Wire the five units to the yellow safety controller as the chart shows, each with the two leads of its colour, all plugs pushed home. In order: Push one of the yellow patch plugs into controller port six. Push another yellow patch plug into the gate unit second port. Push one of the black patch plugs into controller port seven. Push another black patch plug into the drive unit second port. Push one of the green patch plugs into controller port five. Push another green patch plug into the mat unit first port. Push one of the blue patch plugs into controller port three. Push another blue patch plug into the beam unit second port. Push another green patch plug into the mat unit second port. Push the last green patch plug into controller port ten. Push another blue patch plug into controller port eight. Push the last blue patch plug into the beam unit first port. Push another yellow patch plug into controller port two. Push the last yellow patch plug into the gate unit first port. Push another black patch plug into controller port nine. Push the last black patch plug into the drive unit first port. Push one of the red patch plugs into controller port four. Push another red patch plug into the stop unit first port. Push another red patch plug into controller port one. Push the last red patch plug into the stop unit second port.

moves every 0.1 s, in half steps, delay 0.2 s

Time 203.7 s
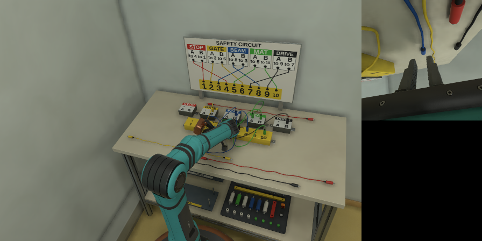C541 R485776522431565532458500409020

R457536522503504501500
R473524513
hold
hold
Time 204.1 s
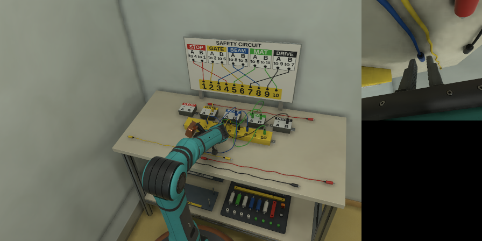C541 R473784526434565538450499413020

R497500499500500500500
hold
hold
hold
R499498498500500500480
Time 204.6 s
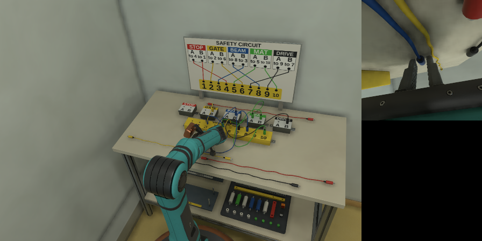C541 R471785527434564539449500414019

hold
hold
hold
R499494498
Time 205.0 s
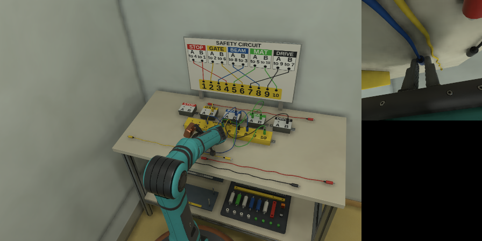C541 R471785527434564539449500414013

R499490498
R499478498
R500460500
R500442500
R499428498
R499420498
